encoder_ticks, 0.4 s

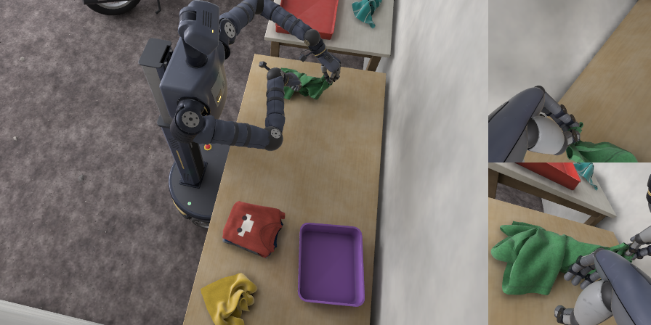R joints 66 -12 -94 89 38 -66 53, 364 265 887, 0 0 -100, 58 82 0, 40, tips 15 19 124, 21 74 125, 4 74 125, -13 74 121, -27 76 109. L joints 36 71 -45 106 67 -41 8, 551 325 932, 16 -7 -98, -90 41 -18, 0, tips 15 -39 125, 20 -53 126, 4 -52 125, -13 -47 122, -28 -49 109. Torso joints 717. Base. Camera 469 -887 2382, -13 43 -89, 97 24 -2
2803,1911,976,3060,2481,1295,2653,40,15,19,124,21,74,125,4,74,125,-13,74,121,-27,76,109,2458,2851,1534,3259,2812,1587,2137,0,15,-39,125,20,-53,126,4,-52,125,-13,-47,122,-28,-49,109,717,0,0,2048

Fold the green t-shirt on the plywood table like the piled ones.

2800,1896,964,3031,2474,1316,2655,33,15,23,124,21,72,125,3,73,125,-13,69,121,-27,72,109,2458,2851,1534,3259,2812,1586,2137,0,20,-76,105,19,-30,116,5,-43,120,-13,-48,122,-28,-49,109,716,0,0,2048
